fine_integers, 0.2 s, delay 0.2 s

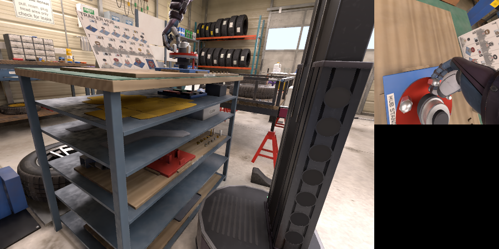R 468 -116 982, -34 -17 -93, 83 40 -38, 17, tips 12 24 104, 20 53 105, 5 54 105, -8 34 49, -18 34 44. Base. Camera 131 707 891, 28 -91 -30, -95 -31 5
46821,-11565,98207,-15368,-24550,4837,1722,1212,2389,10439,2025,5335,10482,501,5407,10505,-783,3393,4871,-1797,3430,4366,0,0,0

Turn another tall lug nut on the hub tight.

46945,-11643,98249,-19529,-20707,4063,2384,1316,1994,10479,2034,5764,10539,410,5822,10566,-783,3293,4871,-1797,3330,4466,3,-6,-4
